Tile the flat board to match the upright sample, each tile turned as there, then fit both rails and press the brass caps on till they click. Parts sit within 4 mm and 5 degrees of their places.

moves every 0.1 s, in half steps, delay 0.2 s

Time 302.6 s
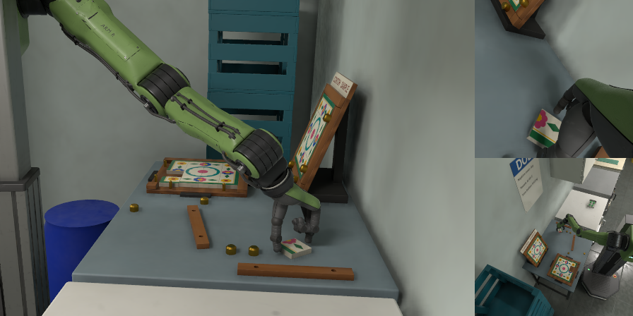C516 R531609470501600496583501555042t515508625i515586626m506543574r490540566e462541503

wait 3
R500500500
hold
hold
Rt500504500i500496500
R500500500
Ri500496500
Rt500503500i500496500
Rt500503500i500495500
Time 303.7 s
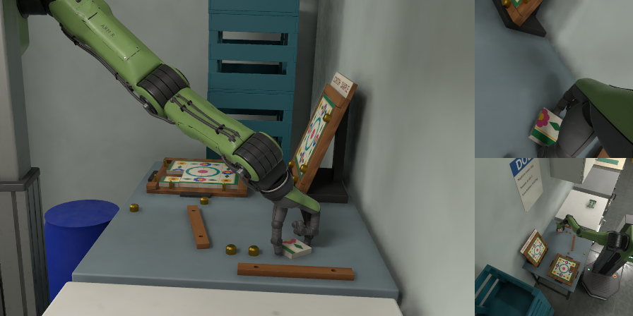C516 R531610470501600496584501555036t515511625i515581626m506543574r490540566e462541503

Rt500503500i500495500
Rt500504500i500495500
Rt500502500
Rt501511499i501489498m500500498r500500498
Rt501519497i502481496m500500497r500500497
R500498500500498500500t501522496i502479495m500500497
R500492500t501524495i502478495m500500497r500500497
R498484499502498501500m500500497r500500497
R498474499504498501500m500500497
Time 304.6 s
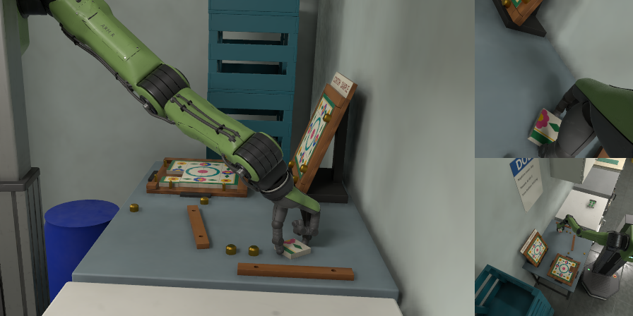C516 R531610470501600496583501555030t515515624i515576625m506543571r490540563e462541503

R498464499504498501500m500500497r500500497
R500460500506498499500
R506456502504496501500m500500497r500501497
R517450507505496503500
R531436511504496505500m500500497
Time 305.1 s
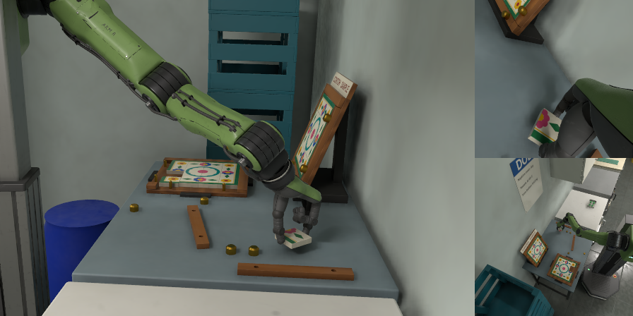C516 R531604470501600499582500557030t515515624i514576625m506544567r490540559e464540504

R541420518504494505500m500501498r500501499
R547408524503494507500
R548404529502494508500
R544402534500494507500m500501499r499501499
R543402540500496507500
